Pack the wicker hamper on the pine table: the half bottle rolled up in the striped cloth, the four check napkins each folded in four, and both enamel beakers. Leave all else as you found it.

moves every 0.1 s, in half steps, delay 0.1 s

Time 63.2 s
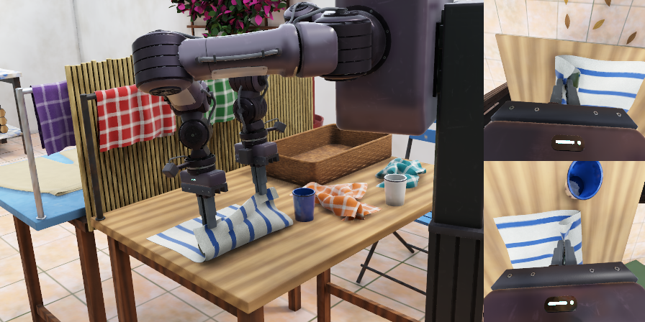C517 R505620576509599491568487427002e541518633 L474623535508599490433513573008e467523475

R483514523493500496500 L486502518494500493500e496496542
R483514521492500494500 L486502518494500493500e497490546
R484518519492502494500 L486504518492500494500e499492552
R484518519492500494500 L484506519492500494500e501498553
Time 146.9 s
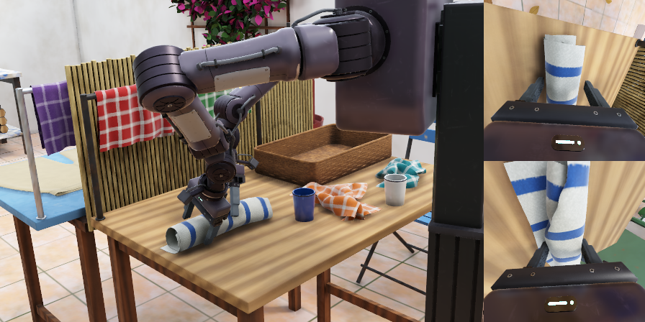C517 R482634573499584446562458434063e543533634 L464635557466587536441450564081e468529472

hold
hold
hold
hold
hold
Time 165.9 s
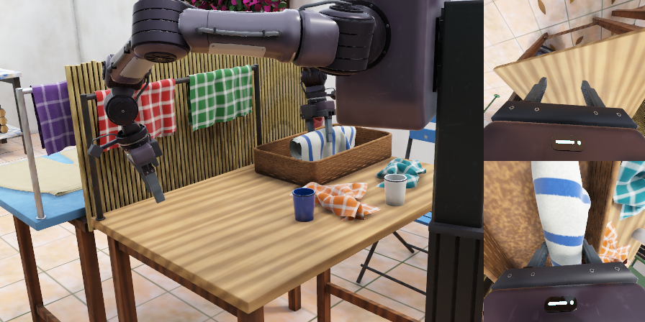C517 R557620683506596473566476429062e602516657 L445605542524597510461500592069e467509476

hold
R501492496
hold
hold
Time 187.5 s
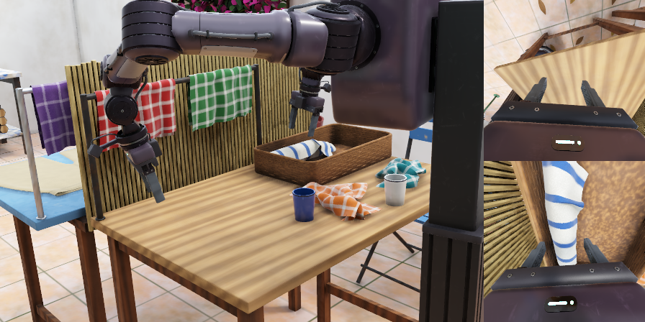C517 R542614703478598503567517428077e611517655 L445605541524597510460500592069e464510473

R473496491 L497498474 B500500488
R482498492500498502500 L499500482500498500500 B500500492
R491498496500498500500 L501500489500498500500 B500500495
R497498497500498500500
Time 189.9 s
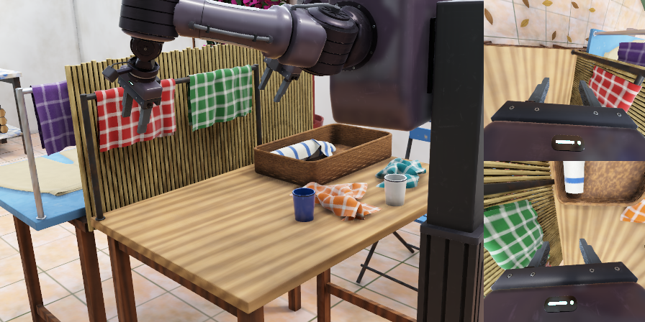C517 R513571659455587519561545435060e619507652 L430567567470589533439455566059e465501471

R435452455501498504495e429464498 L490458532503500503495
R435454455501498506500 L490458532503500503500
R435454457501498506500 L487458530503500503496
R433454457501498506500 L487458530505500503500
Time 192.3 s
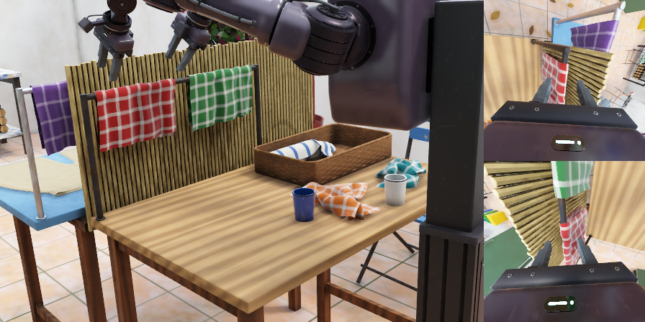C517 R448543639446582520558553438052e560491631 L409542603464585539442448563050e467490509

hold
hold
hold
R500504500500500500497 L503504503
R498510500 L501510506500500502497
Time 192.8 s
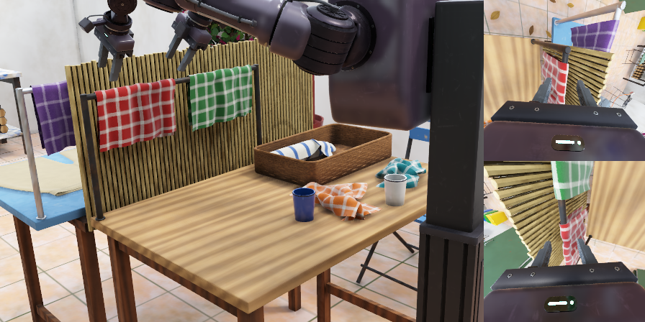C517 R448543640446582520558553438052e560491632 L410542603464585539442447563050e467490509

R494516501 L498516509e502506516
R489520505 L497520511e504508522
R487522505 L497522513502500500496
R488522503500500500495 L497524513500500500497
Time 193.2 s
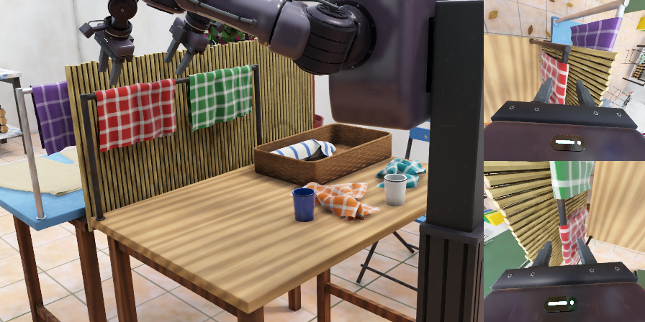C517 R446546640446582520558553438049e558493631 L409546605464585539443447562047e467491511

R488522503 L497524513
R489522505 L497524511
R491518504 L494524510
R491518504500500500497 L495522512502500501497
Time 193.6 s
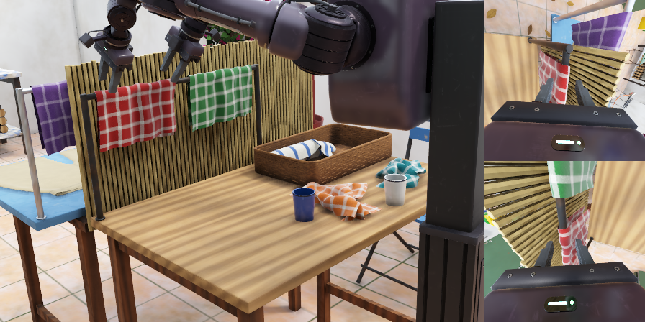C517 R443552642447582520558553438044e555496629 L407552608464585539443447562044e467494515

R489518505 L494522510
R491516504 L494522508
R495512503 L496516507
R497508503 L499512504
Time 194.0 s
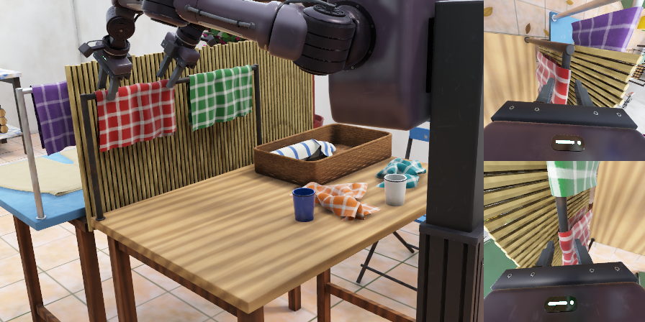C517 R439556643447582520558553438041e552498627 L405557611464584540443446562041e467497518

hold
hold
hold
R506498499 L504498499
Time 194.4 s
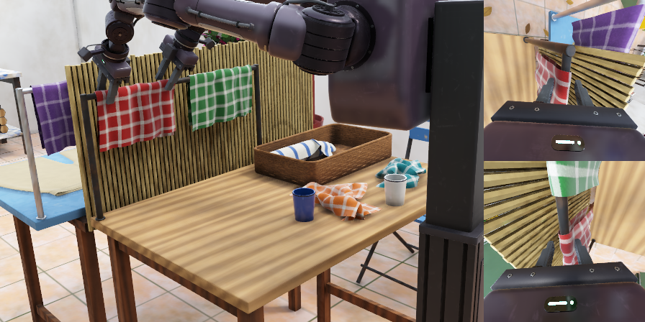C517 R438557643447582520558553438041e551499626 L404559612464584539443446562041e467499519

hold
R502498501
R500496502
R502496501
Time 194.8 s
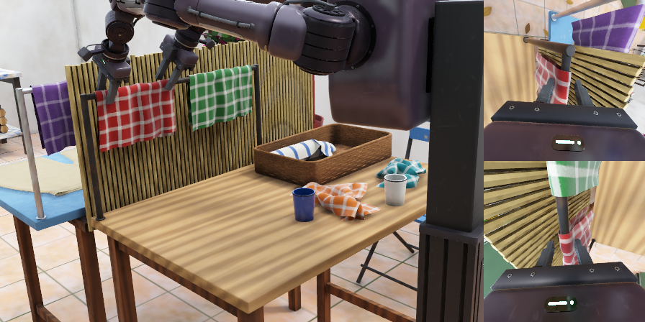C517 R438557644447582520558553438041e551499626 L404559612464584540443446562041e468499519

R502496501
R502496501
hold
R504498501
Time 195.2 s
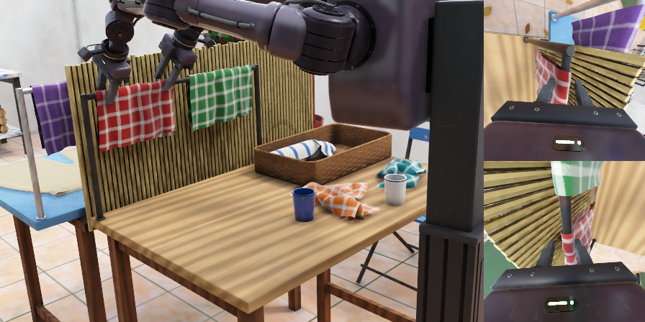C517 R438557644447582520558553438041e550499625 L404559612464584540443446562041e468499519

R502496501
hold
R504498501
R504498501
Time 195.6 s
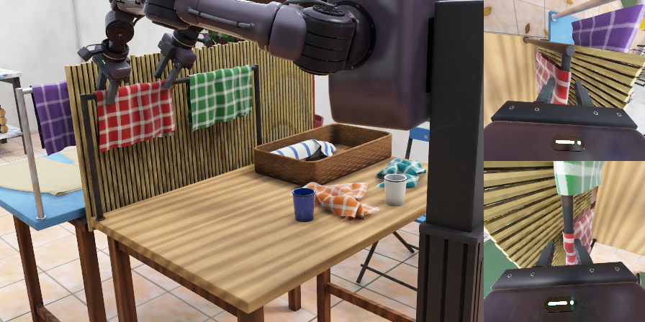C517 R437556644447582520558553438041e550499625 L404559612464584540443446562041e468499519

R504498501 L506498499
R502496501
hold
R502496501
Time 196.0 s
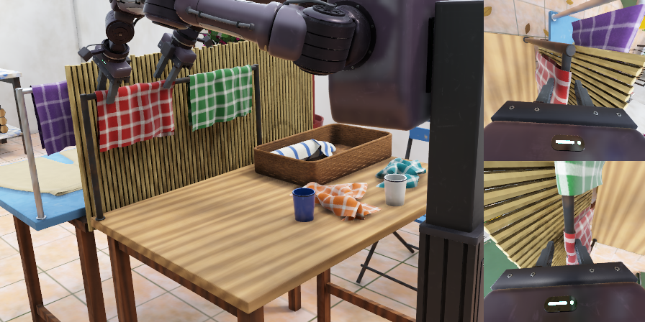C517 R437556645447582520558552438041e549499624 L404559612464584540443446562041e468499519

R503496503
hold
hold
R501496504
R501498504501500504500
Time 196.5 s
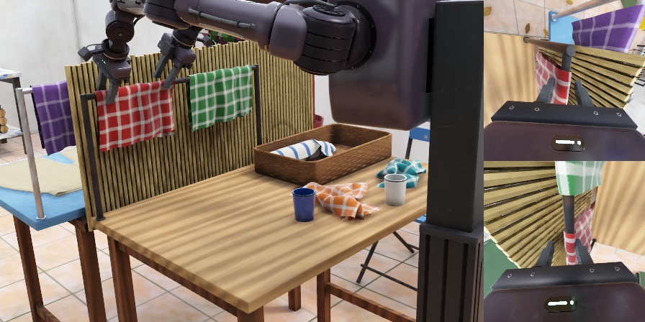C517 R437556645447583520558552438042e549499624 L404559612464584540443446562041e468499519

R500500506
R500502506
R500504506
R500504506
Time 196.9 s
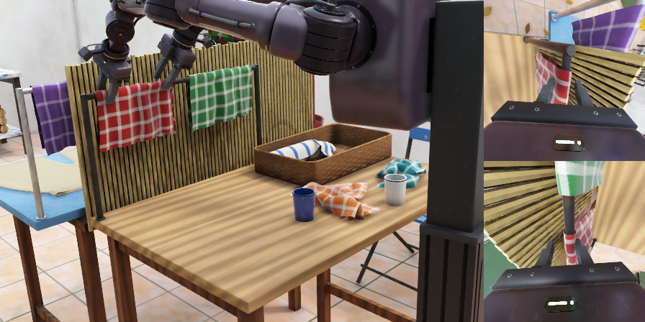C517 R437557645446582519558553438042e549500624 L404559612464584540443446562041e468499519

R500502506
R500502506
R500502508
R500502508
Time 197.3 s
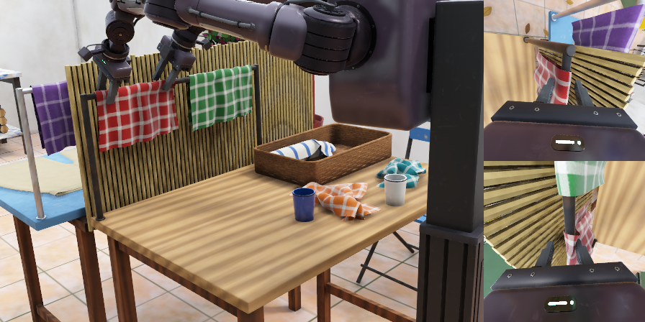C517 R436558645446582519558553438042e548501624 L404559612464584540443446562041e468499519

hold
hold
hold
hold
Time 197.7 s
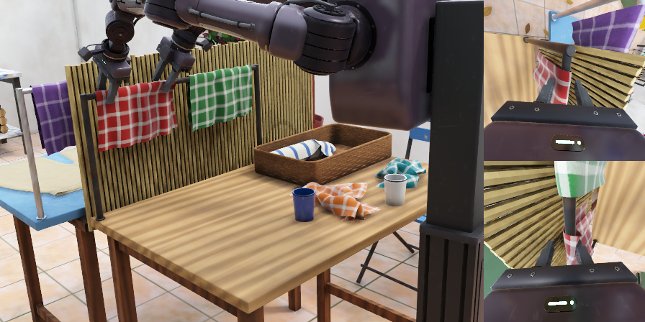C517 R436559646446582519558553438042e548501623 L404559612464584540443446562041e468499519

hold
hold
hold
hold
R505498503502502501496 L504498499500500500496
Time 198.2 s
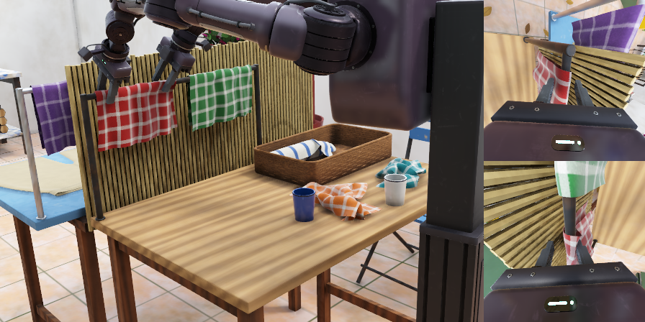C517 R436559646446582519558553438042e548501623 L404559612464584540443446562041e468499519

hold
R506500500
R510502498
R510502498500500500496 L504498499
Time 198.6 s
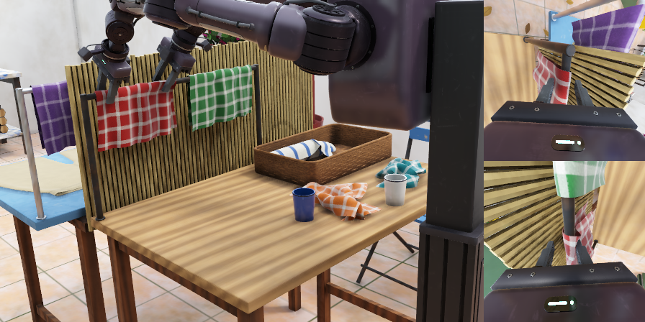C517 R436559646446582520557553438039e548501624 L404559612464584540443446562037e468499519

R510502498500500500496 L504498499500500500496
R509502496500500500496
R509502496500500500496 L505498497500500500496
R507500496500500500496
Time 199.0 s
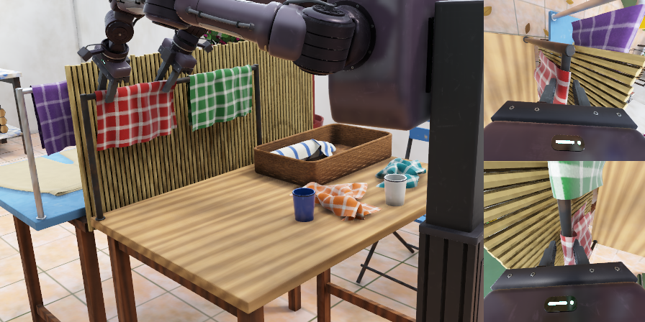C517 R437560645446582520557553438030e549501625 L404559612464584540443446562029e468499519

R505500497500500500496 L504498499500498500496
R505498497500500500496
R504498499500500502496 L504500499498500500496
R504498501500500502496
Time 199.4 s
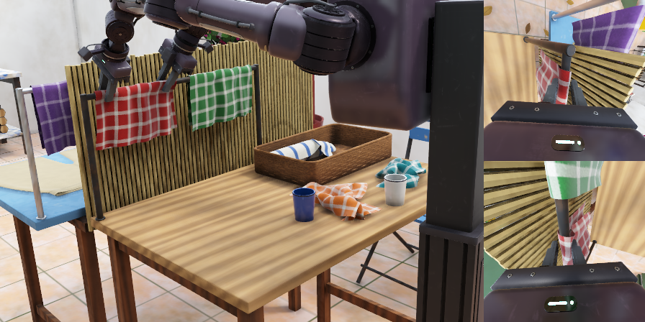C517 R437560645446582521558553438023e550501626 L404559612464585539442447562021e468499519

R504496501498500500496 L506498499500500500496
R502496501500500500496
L504498499500500500496
R501494504500500502496
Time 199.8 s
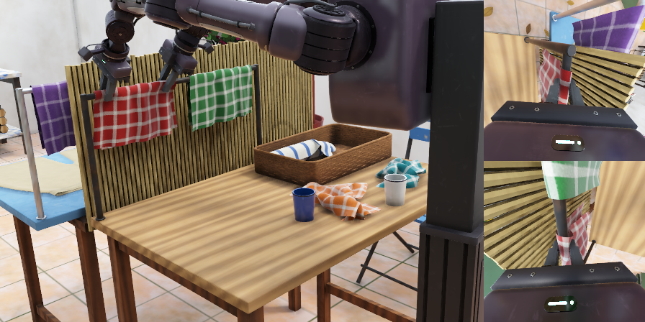C517 R437560644447582520558553438019e550501626 L404559612464585539442447562018e468499520

hold
R501494504
hold
R501494504500500502496
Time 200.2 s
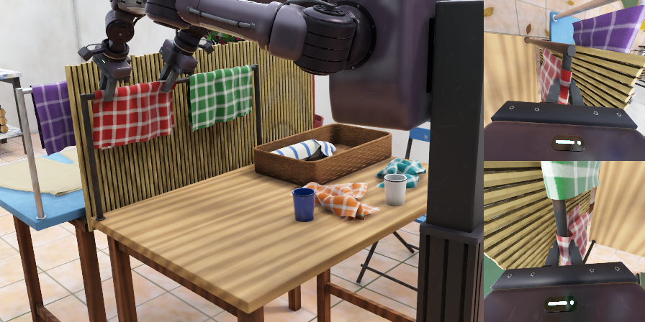C517 R438560644446582520558553438018e550501626 L404559612464585539442447562018e468499520

hold
hold
hold
hold
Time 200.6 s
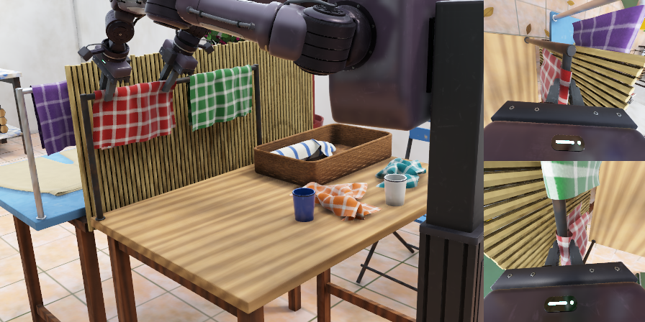C517 R438560644447582520558553438018e550501626 L404559612464585539442447562018e468499520

L504496499
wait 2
R503490503 L506494499
R502488501 L506492499
R504484501 L507490496
R506482499 L507488496
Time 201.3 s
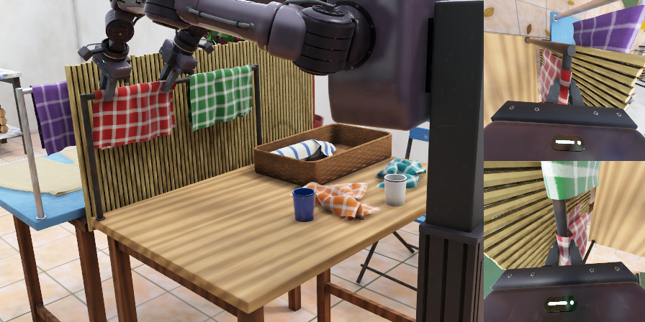C517 R438560644447582519558552438018e550501626 L404559612464585538442447562018e468498520

R506480499 L507488496
R508480498 L507488496
R508480500 L507488496
R506482500e496492491 L507488496
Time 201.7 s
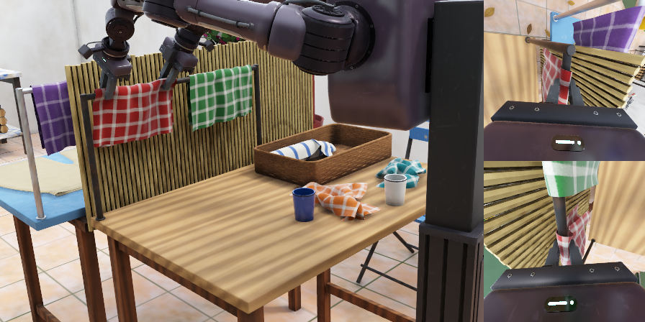C517 R438559643447582519558552438018e551500627 L405558611464585538442447562018e468498519

R506484500 L507490496
R506482500 L507486496
R506484500 L507488496
R504486501 L506492499502500501506
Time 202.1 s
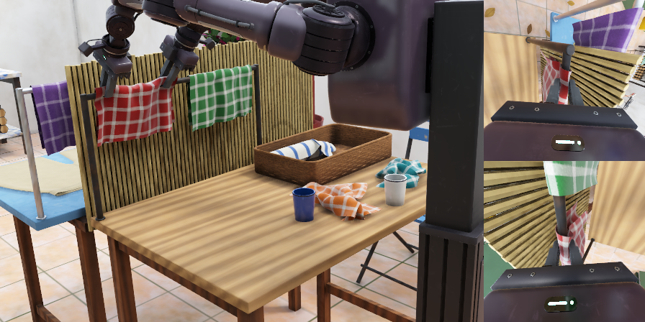C517 R439557643447582519558552438018e551499627 L405556610464585538442448562016e468497518

R504488501 L504494499502500501506
L506500499500500500506
R503492503
R503490503 L506498499
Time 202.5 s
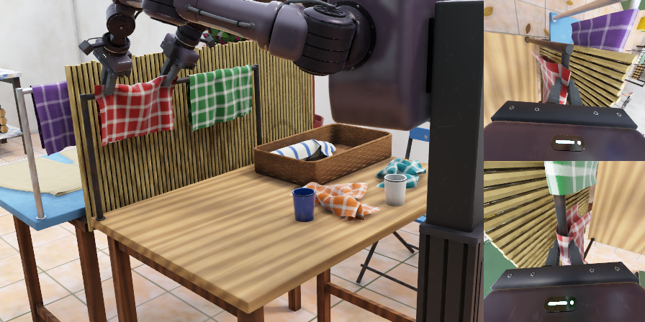C517 R439556642446582519558552438017e552498627 L405555610464584539442446562011e467497517

R503490503502500501506 L506498499500500500506
R503490503 L505498497
R502490501 L503496497500500500506
R504488501
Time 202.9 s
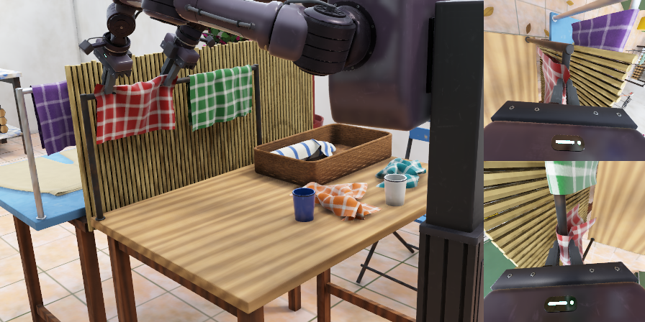C517 R439556642447582520558552438017e552498626 L406555610464584540442446561005e467497517

L507498496498500500506
R503490503501502504506
R503494503500502502506 L505500497
R503498503500500500506 L505500497
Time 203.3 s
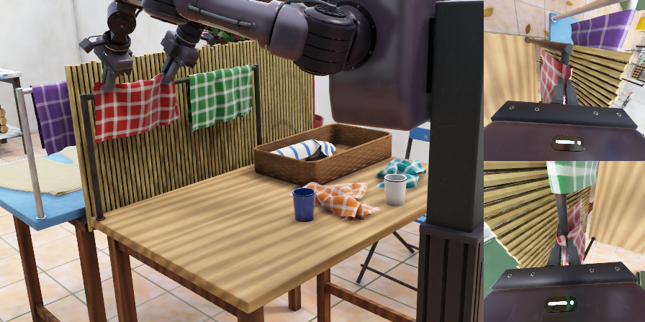C517 R440554642446582520557553438011e552497627 L406554610463584539443446562004e467496516

R502498501500500500506 L505498497
R502496501502500501506
R504496501502500501506 L505498497500500498506
R504498501500500500506
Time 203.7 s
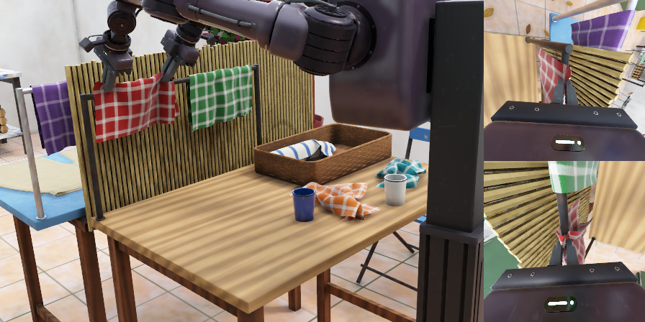C517 R440554642446582521557554438005e552497627 L406554610463584539442446562004e467496516

R506498499500500500506 L505496497
R507498496500500500506 L507496496
R507496496500500500506 L507496496
R507494496 L507496496
